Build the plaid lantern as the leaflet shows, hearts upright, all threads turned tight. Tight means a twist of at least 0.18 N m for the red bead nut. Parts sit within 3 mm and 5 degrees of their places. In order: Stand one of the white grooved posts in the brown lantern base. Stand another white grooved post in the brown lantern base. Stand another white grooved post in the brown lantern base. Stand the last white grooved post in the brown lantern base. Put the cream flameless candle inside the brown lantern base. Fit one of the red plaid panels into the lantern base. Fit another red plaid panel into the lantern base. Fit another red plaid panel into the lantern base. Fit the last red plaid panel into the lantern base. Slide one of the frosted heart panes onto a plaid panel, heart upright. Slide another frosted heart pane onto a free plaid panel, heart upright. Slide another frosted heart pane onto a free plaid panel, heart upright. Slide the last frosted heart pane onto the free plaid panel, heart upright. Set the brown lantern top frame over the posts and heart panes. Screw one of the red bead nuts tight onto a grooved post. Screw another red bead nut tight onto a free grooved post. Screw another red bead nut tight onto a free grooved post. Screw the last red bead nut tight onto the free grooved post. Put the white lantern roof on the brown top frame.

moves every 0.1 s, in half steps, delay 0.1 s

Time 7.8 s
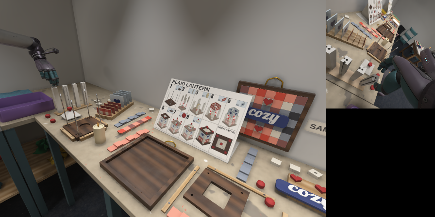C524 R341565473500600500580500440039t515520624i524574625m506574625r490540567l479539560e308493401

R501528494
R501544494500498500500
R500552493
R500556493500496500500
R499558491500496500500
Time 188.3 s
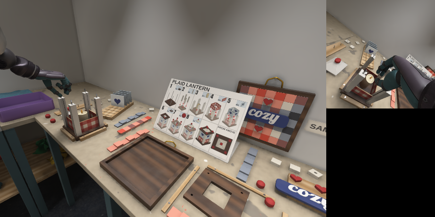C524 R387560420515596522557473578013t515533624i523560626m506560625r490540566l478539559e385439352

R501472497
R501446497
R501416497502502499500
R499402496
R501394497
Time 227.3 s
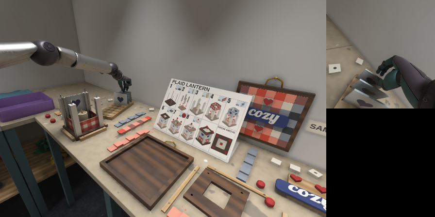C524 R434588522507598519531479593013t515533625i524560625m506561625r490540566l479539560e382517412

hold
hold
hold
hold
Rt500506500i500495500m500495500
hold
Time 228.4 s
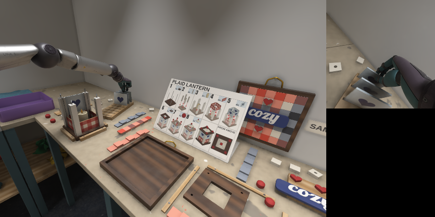C524 R434590522507598520531479593001t515538626i525554626m506554626r490540566l479539560e382519412

R498466497t502522491i497492496m499492495r500500497l501500497
R498462497t503521491i498491496m499491495r500500497
R498464497i498490496r500500497l501501497
R499474496r500500497
R501480494m500490495r500500497l500500498
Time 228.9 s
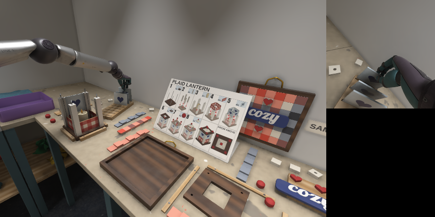C524 R434584522507598520531479593000t515541624i524554625m506555625r490540562l479539556e381514412

R501486494r500500497l500500498
hold
Rr500501497l500501498
R499496496
hold
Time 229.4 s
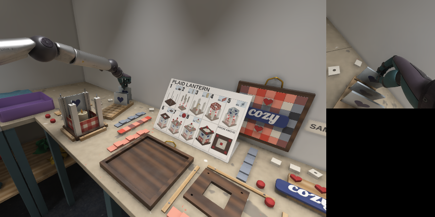C524 R434582522507598520531479593000t515541624i524554625m508554625r490540558l479540553e381512412

Rr499501499l500501499
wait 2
R498460494m498490495r500501499l500501499
R497420488500502500500e477440501
R491382468500504500500e453390497
R481370441499508498500
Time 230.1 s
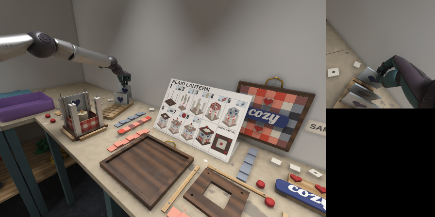C524 R434576521507598520531479593000t515541624i524554625m507554625r490542556l478542551e380509412

R470378410497512499500
R460392388497514499500
R455408369494516499500
R454416363494518499500
R451424360492518498500
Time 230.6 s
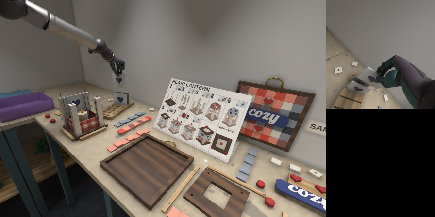C524 R428553503509598518539480590000t515541624i524554625m507554625r490542556l478542551e365476406

R452432357492518498500e413392421
R451444353492518498500e412406417
R449454349493520500500
R450468346493520500500
R449476345493522500500
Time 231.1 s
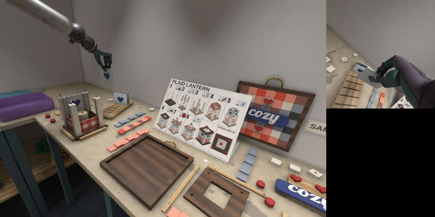C524 R418541474513598513550483585000t515541624i524554625m507554625r490542556l478542551e349453388

R450486344492522498500
R450494351493520500500
R461508382493516500500
R475520418
R489522454
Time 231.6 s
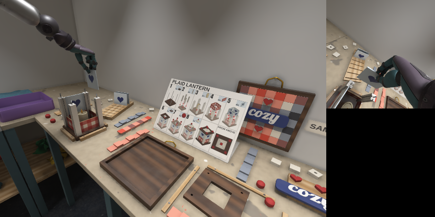C524 R409539446514599507561486578000t515541624i524554625m507554625r490542556l478542551e335441370

R495518474497504499500
hold
R497504492
hold
hold
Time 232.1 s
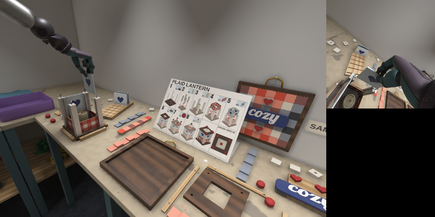C524 R408542441514599505563487577000t515541624i524554625m507554625r490542556l478542551e334441368

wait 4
R501500497
hold
hold
hold
R502504499
R502510499500498500500
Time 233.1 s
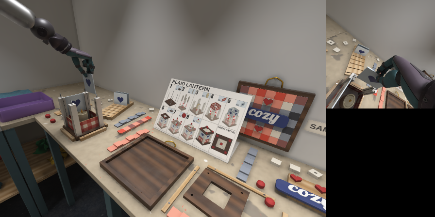C524 R408543441514599505563487577000t515541624i524554625m507554625r490542556l478542551e334441368

R503512498
R502512496
R499508496
R499508496
R501506497
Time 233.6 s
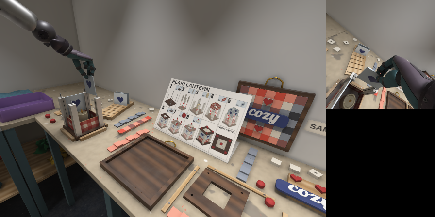C524 R408545441514599505562487577000t515541624i524554625m507554625r490542556l478542551e337440369

R501506497
R499502496503498501500
hold
R501500497502500499500
R503500501500504500500
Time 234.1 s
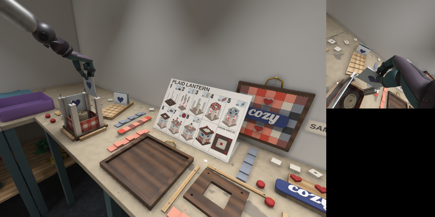C524 R408546441514599506562487578000t515541624i524554625m507554625r490542556l478542551e340439368

R499502503500502500500
R494502502501498502500
R496502498502498503500
R501502494503500505500
R503502493505500504500
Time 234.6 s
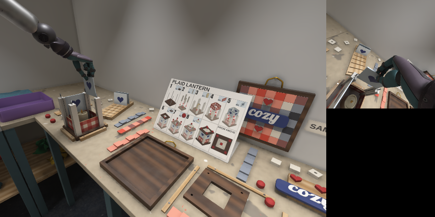C524 R408547442513599506562487577000t515541624i524554625m507554625r490542556l478542551e342439368

R501500494505500504500
R501500494504504502500
R501500494502506503500
R501504497501500502500
R502500499501492502500
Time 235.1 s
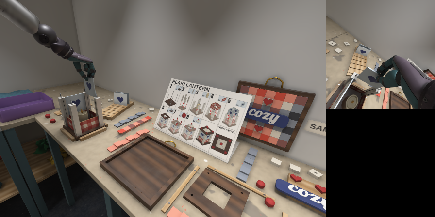C524 R408547442511599508564487576000t515541624i524554625m507554625r490542556l478542551e345438367

R504498495501494502500
R503496493502500503500t502519492r500501500
R503502491503504505500
R505502492506502506500
R509502492
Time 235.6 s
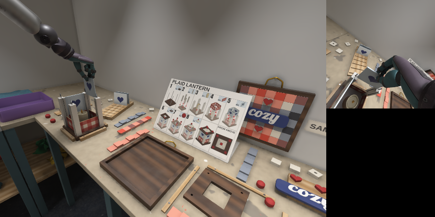C524 R408548441509599509563487577000t515541624i524554625m507554625r490542556l478542551e350437365

R509498492
hold
R499498496501500502500
hold
hold
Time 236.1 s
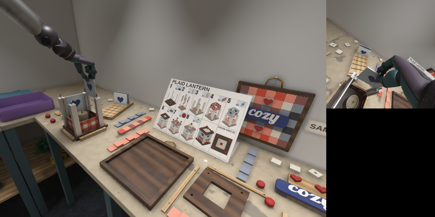C524 R409548441507599511563487576000t515541624i524554625m507554625r490543556l478542551e356436362

hold
hold
hold
R499510498499500498500t502516494i498492497m499491495
R498522497t502515494i498493497e524506508
R496542498498500497500t502514495m499492496e543510518
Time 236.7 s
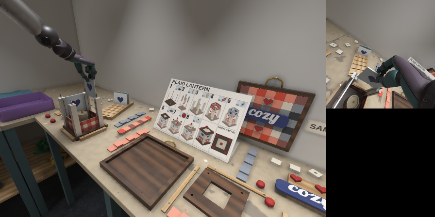C524 R409549441507599511563487576000t515541624i524554625m507554625r490543556l478542551e356436362

R496556498498500497500t502513496i499494498e559516524
R499574498m499493497e571526535
R499584498t502512496m499494497
R499584498
R499574498
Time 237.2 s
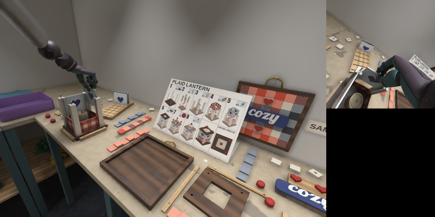C524 R409562441509599510563487577000t515540625i524554625m506554625r490543556l478542551e367440368

R498554497i498495498
R498536497
hold
hold
hold
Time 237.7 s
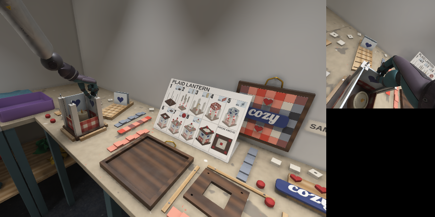C524 R409571441509599510563486576000t515541625i524555625m506554625r490543556l478542551e376445374

hold
Rt501506498i500497499m500497499
R499500496t500501500i500501500m500500501
Rt500498500i500502500m500502500
R499496496t500496500i500504500m500504500
R501478497t500493500i500506500m500506499r500499502l500499501
R501454497t500494500i500504500r500497503l501498505
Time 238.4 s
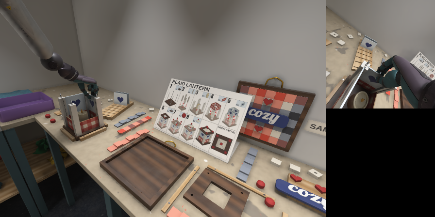C524 R409571441509599510563487577004t515538625i524557625m506557625r490543556l478542551e376446374

R501438497t500497500i500501500m500502500r500498506l500499503
R498434497r500499504l501499505
R499452496l501499504
R501472497r500500502
Rr500500502l500499502
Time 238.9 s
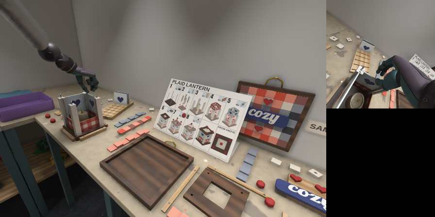C524 R409561441509599510563486577012t515533625i524560625m506561625r490540562l479540557e368440368

Rr500500502l500500502
Rr500500502
Rr500500502
R505504516505498497500
R516518550514498488500
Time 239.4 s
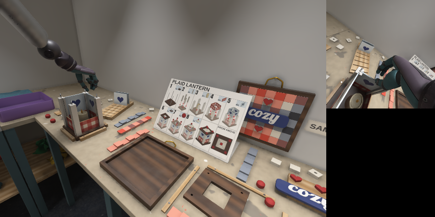C524 R409560441509599510563487577012t515533625i524560625m506561625r490540565l479539560e367440368

R526532588526496481500
R537542619535496473500
R540548638537492473500
R543550646536488474500
R545550650528480481500
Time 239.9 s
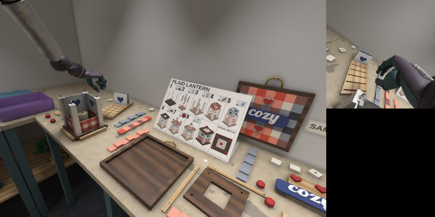C524 R415567462522594528557465574012t515533625i524560625m506561625r490540566l479539560e378450380

R548550650518474491500
R552550652508468497500
R550550654499462503500
R548542636495462503500
R540532605495468503500
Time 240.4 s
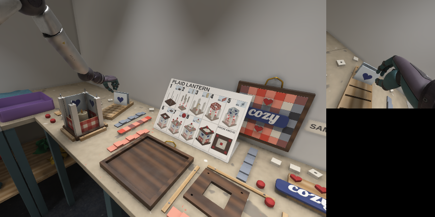C524 R424578494519590540540456581012t515533625i524560625m506561625r490540566l479539560e392473394

R530520569496478501500
R521510539
R511504521498494501500
R505502511
R502500503500498500500
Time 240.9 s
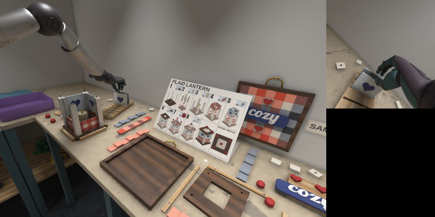C524 R429582507513591539530459586012t515533625i524560625m506561625r490540566l479539560e401488396

R502498499500498500500
R499498498
hold
hold
R501498497
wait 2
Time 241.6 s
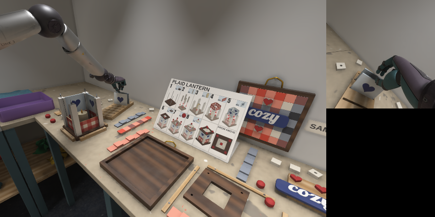C524 R429582507513591539529459587012t515533625i524560625m506561625r490540566l479539560e402489396

R501510497
R503522498500502500500
R503534498
R502536499
R501532497
R499526498
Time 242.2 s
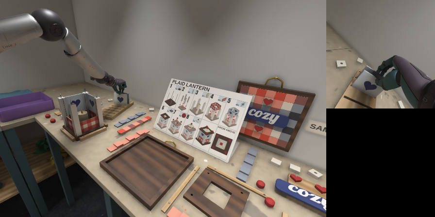C524 R430587507513591538530459586012t515533625i524560625m506561625r490540566l479539560e402493397

hold
hold
hold
hold
Rt500506500i500495500m500495500
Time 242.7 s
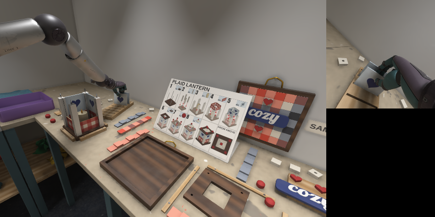C524 R430590507513591538530459586012t515533625i524560625m506561625r490540566l479539560e403495398

hold
Rt500502500i500495500m500495500
R501498497t500500499i500494500m500495500
R501496497m500495500
R501490497t501507498i499498499m500499499
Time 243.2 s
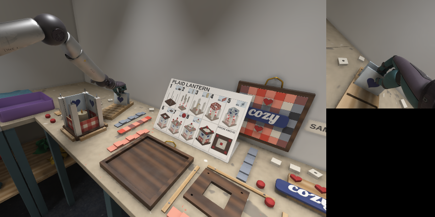C524 R430590507513591538530459586005t515535625i524554626m506555625r490540566l479539560e403495398

R501480497t501514497i498497498m500498498r500500498l500500498
R501468497t501515496r500500497
R501462497i499495497m500495497r500500497l501500497
R499464498t501512496i499493497m500494497r500500497
R499472498t501513496i499492497m499493497l500500498
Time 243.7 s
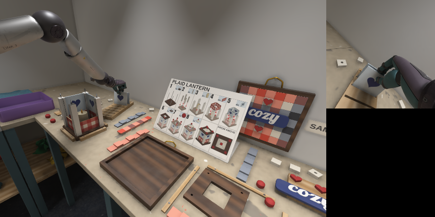C524 R430587507513591538530459586001t515538624i524554625m506554625r490540563l479539558e402492397

R498482497t501514495r500501497l500500498
Rt502515495i498494498m499494497l500500498
R501492497t502517494i498494498m500493497r500501498l500501498
R501494497t502518493i498493497m500493496r500501498l500501498
Rt502519493i498491497m500492496l500501498
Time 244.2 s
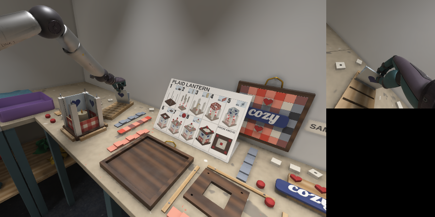C524 R430583507513591538530459586000t515539624i523553625m506553624r490541559l479540554e402490397

Rt502520492i498491496r499501498l500501498
hold
hold
Ri498492497r500501499l500501499
hold
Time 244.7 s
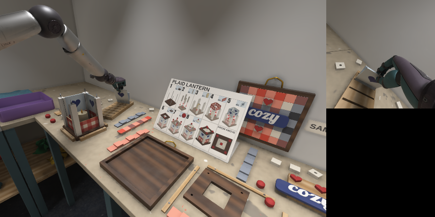C524 R430583507513591538530459586000t515539624i524552625m507553624r490542557l478541552e402490397

hold
R495470470497490499500
R489440443496480501500
R485404412493468500500
R479386394490462499500
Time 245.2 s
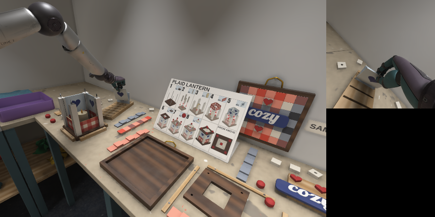C524 R429580504512592538526460588000t515539624i524552625m507553624r490543556l478542551e405486393

R476376387490458499500
R473374386489456498500
R475372385489454498500
R476372382489452498500e560486339
R474380376488450496500e548496347
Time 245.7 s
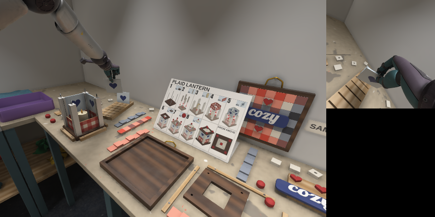C524 R424557483503594533501467594000t515539624i524552625m507553624r490543556l478542551e421474363

R471392368488448496500
R466418357488444493500
R467444347487440492500
R464472339487436492500
R462490336486434490500
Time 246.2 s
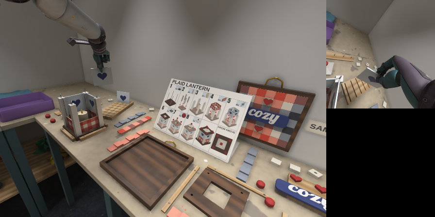C524 R418537453497597524462476589000t515539624i524552625m507553624r490543556l478542551e429475329

R461504334488434489500
R463512340490438488500
R470522374492450491500
R477530414494466494500
R485528452496480498500
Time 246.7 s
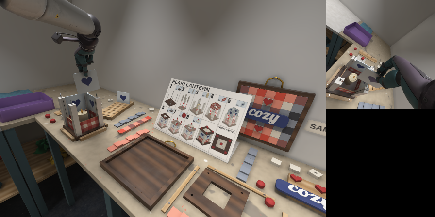C524 R412539423497599516428486568000t515539624i524552625m507553624r490543556l478542551e430480311

R491522475497488499500e507520488
R494512487
hold
R497502495
R498500497
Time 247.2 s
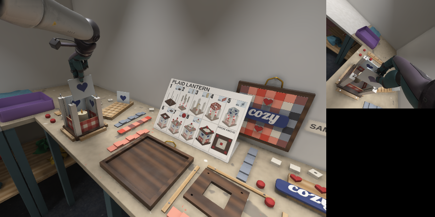C524 R410543419496599515423488563000t515539624i524552625m507553624r490543556l478542551e431482309

hold
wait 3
Rt503521492i498493497m498492496
R496498501
hold
hold
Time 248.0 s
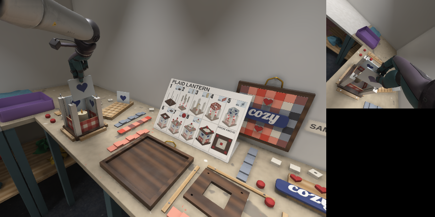C524 R410543418496599515423488563000t515539624i524553625m506553624r490543556l478542551e431482309

hold
hold
R498502501498498501500
R499506503497498502500
R499510503
R498510501
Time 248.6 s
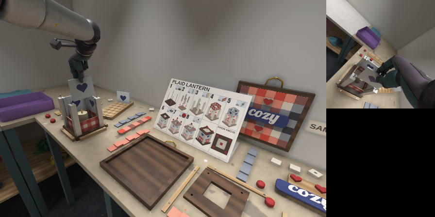C524 R410543419495599514423488563000t515539624i524553625m505553624r490543556l478542551e431483310

R499510498
R499508498
R499506498
R499506498
R499504498500498500500
